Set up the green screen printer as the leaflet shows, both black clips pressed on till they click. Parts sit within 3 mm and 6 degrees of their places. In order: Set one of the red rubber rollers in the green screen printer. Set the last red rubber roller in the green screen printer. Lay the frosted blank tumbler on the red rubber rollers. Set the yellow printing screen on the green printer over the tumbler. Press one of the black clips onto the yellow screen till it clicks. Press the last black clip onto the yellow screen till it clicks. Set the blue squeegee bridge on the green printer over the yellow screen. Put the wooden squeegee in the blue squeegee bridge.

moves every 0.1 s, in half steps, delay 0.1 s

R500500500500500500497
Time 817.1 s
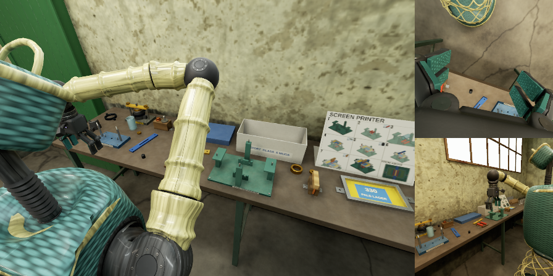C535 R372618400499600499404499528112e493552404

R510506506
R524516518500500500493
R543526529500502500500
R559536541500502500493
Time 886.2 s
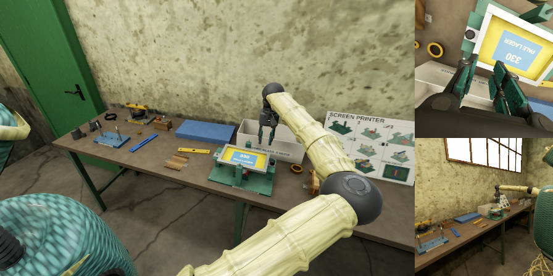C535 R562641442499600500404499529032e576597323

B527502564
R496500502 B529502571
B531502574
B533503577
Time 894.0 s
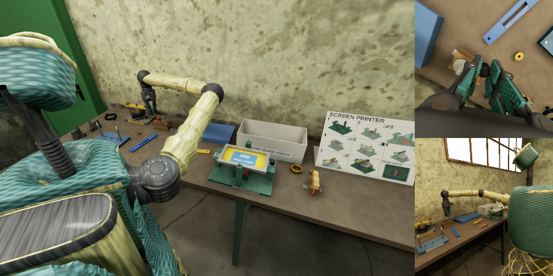C535 R400651538500600501400500500018e506600479

R498498400498476499500
R498496409498478499500
R498498423497482501500
R499500438497488501500
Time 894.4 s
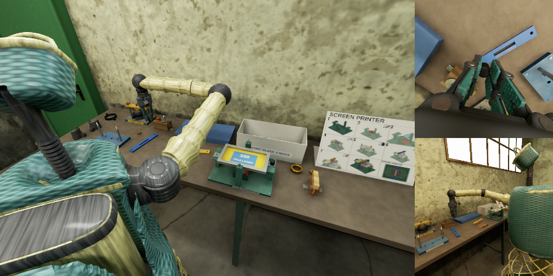C535 R400650517500600500401500483018e513598475

R499500457497492501500
R498498473498494499500
R497500486498496499500e502506501
hold
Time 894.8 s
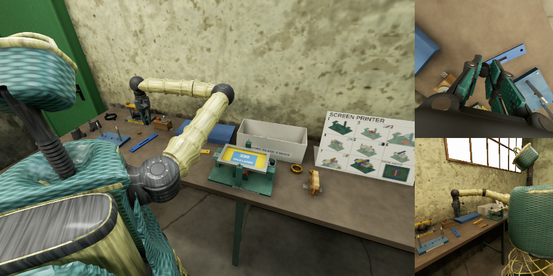C535 R400650508500600499403500477018e515599475

R500502500
hold
B500500499
B497500493
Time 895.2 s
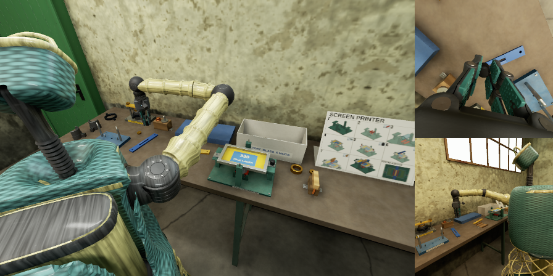C535 R400650508500600499403500477018e515599475

B492500481
B486500468
R505496496 B481501456
R504496498502500501500 B477501446
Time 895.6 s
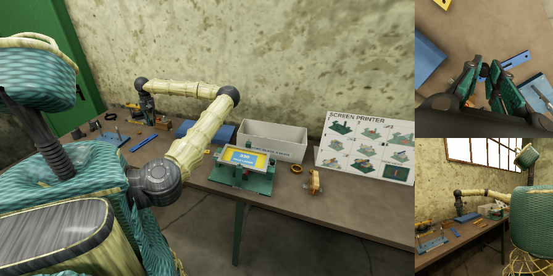C535 R410650505501600499402500483018e524599465

R502498497 B473501438
B471502432
R499498497 B469502427
B468502427
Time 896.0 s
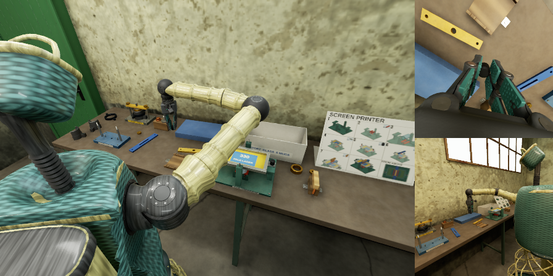C535 R453650487500600499400500504018e558599418

R498498499 B469502429
B471502433
B473502439
R497500501 B477501448
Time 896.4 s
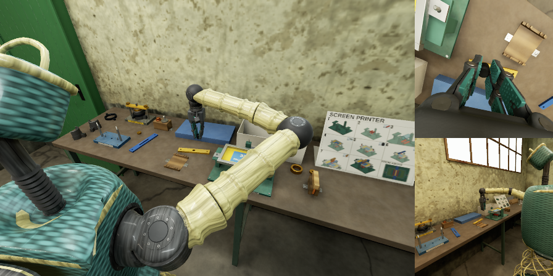C535 R485650464500600500403500523018e573599382

B482501459
R495502504 B487501470
B493500483
R495500504
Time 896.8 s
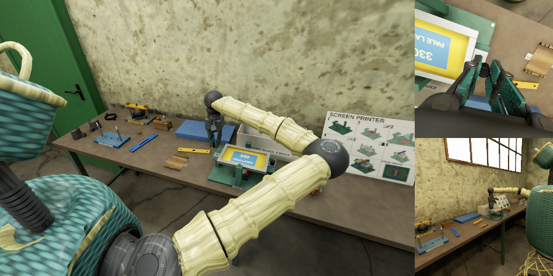C535 R505650445500600500407500536018e581599352

hold
hold
hold
R503506495
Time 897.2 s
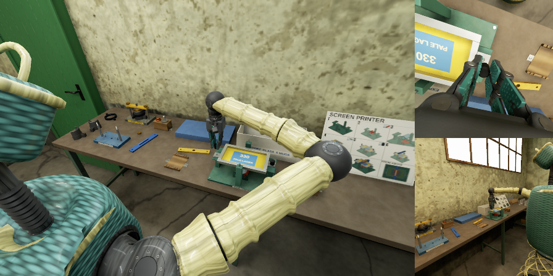C535 R505650444500600499407500537018e581599351

R503514495500502500500
R502520497
R501520498
R498514499
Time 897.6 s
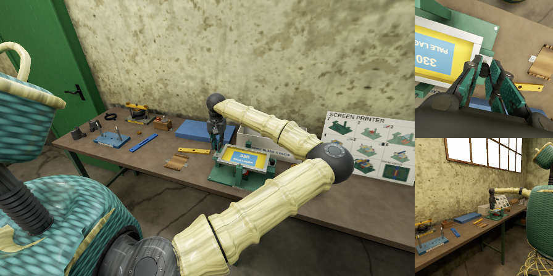C535 R506653443500600499407500538018e582600350

hold
hold
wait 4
R497500501
hold
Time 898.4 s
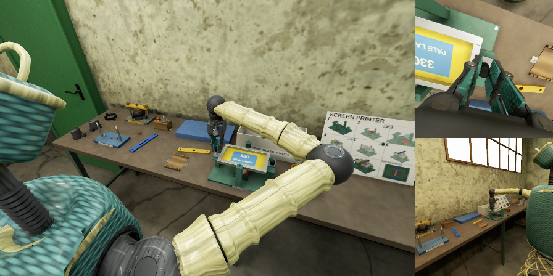C535 R506655443500600499407500538018e582601350

R497500501
hold
hold
R500510500499500502500
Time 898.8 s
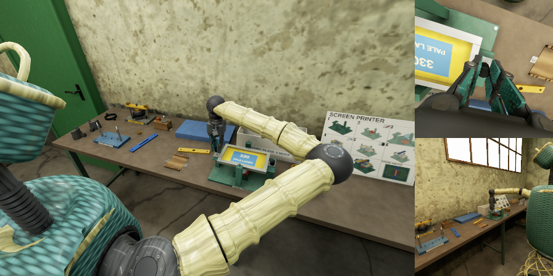C535 R506655443500600499407500538018e582601350

R497522501
R497526501
R499522502
R500520500
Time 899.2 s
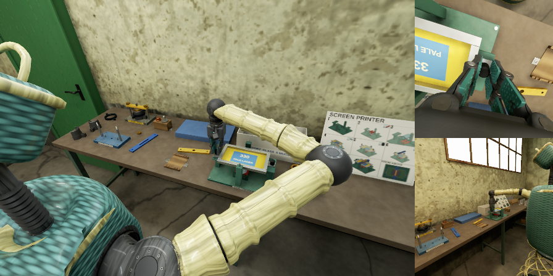C535 R506660444499600499407500538018e582602350

R498524499
R498522499
R497528501
hold
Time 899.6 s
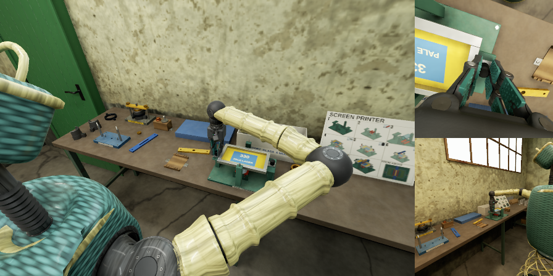C535 R506661443499600500407499538018e582603350

hold
R497518501
R497508501
R497502501
R497498501
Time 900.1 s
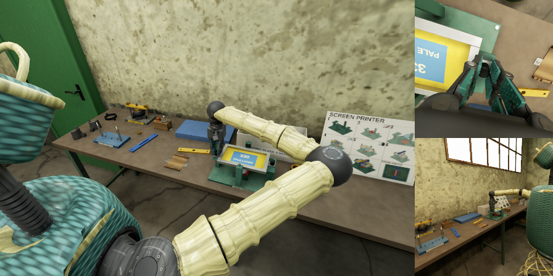C535 R506661443499600499407500538018e582603350

R497496501
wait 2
R498496499497500501514
hold
R498496499500500500500
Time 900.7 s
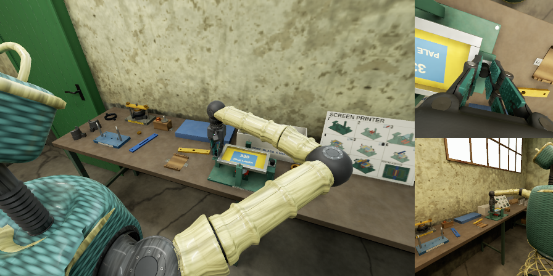C535 R506661443499600499407500538021e582603350

hold
hold
hold
R497478501e498500503
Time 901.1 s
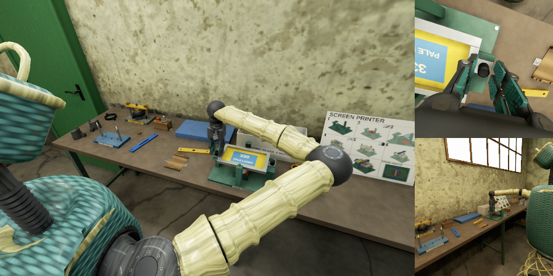C535 R506661443499600499407499538032e582602350

R492456505
R472444515
R450444528500502500504
R427470542500504500500
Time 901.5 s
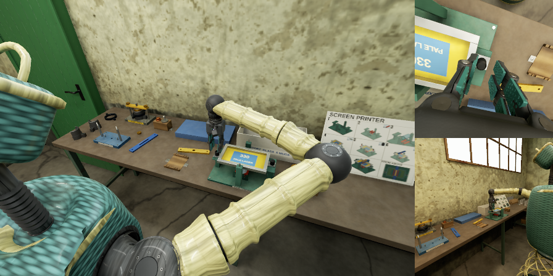C535 R503653445499600499407499538032e580600352

R411500548500504500504
R406516552500504500500e441498583
R406520552500504500503e437504583
R406520552500504500500e435504578
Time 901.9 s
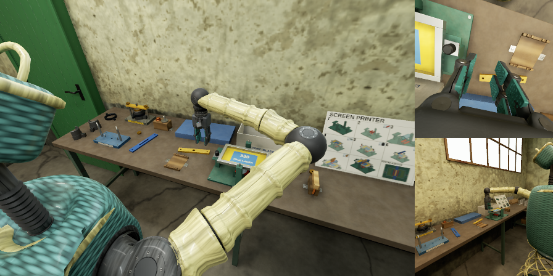C535 R485650455499600499409500541038e569596369

R406520552502506501500e433504574
R405522554e431504570
R406522552502504501505e427508568
R406522552502504501500
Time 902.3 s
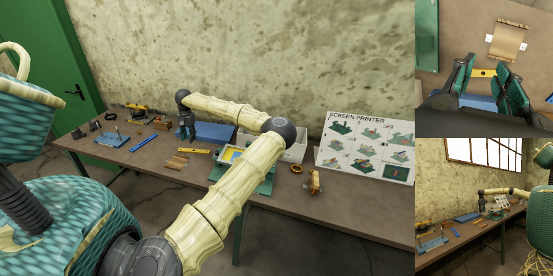C535 R462655468499600498410500544044e549597389

R406522552502504501500
R406520552502504501500
R408520553502506501504
R408522553
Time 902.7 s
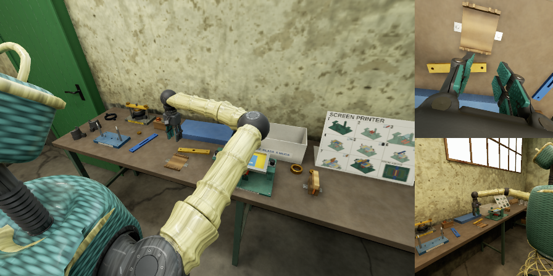C535 R444659478498600498411499547046e535598400

R408522553503504499500
R406522552503506499503e406520545
R409522552502506501505
R411522553502504501500
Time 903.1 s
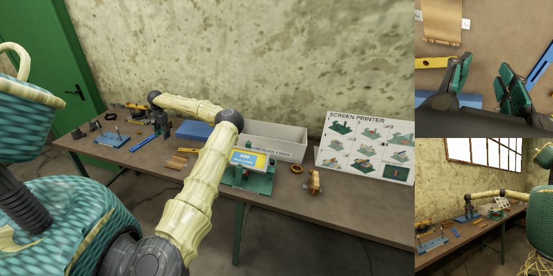C535 R423664490499600498413500550053e514601411

R408522553502504501500
R403520553502504501500
R408520553503504499504
R417522550503504499500
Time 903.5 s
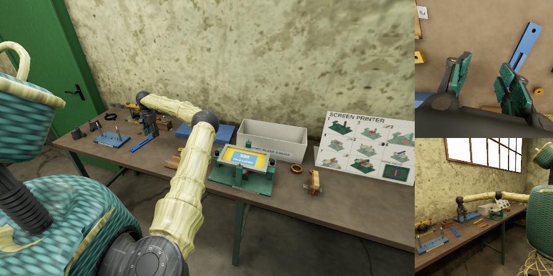C535 R403669502498600498415500553055e490606418

R427526542503504502500
R448534531
R467538519503502499500
R484536511
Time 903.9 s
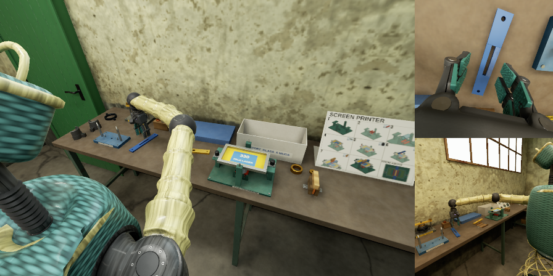C535 R387675511498600499417499555059e468611421

R495526504
R502512501
hold
hold
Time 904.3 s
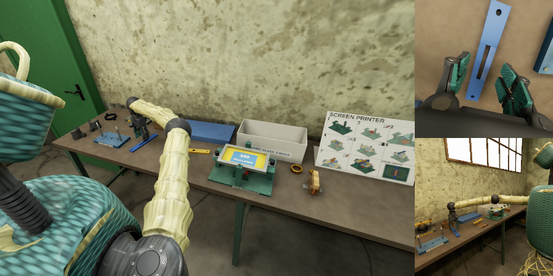C535 R385681512498600499417499556059e464615421

R500500500
R503500499
R503508499
R501522498
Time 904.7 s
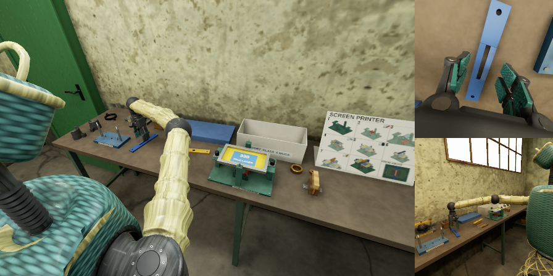C535 R385681512498600499417499556059e465615421

R501534498501500498500
R501536498
R500530500
R500522500
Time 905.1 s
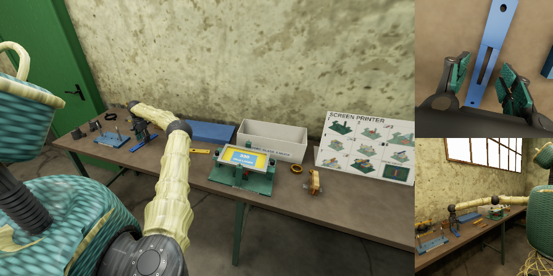C535 R385687512499600500417499556059e465618421

R500514500
hold
hold
R498498499500500500466
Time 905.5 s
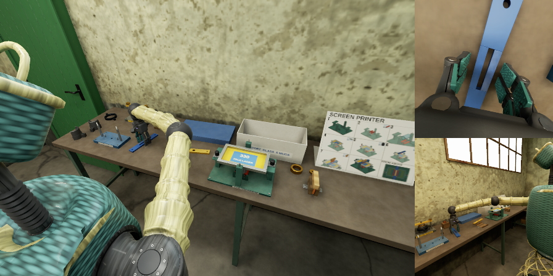C535 R385690512499600500417499556059e465620421

hold
R498500499
hold
hold
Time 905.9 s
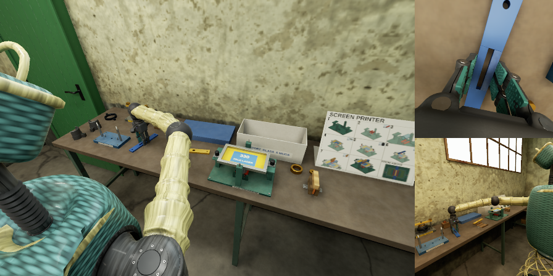C535 R385690512499600500417499556035e465619421

hold
R501480498
R505456496
R521432489500498500500
R540422480
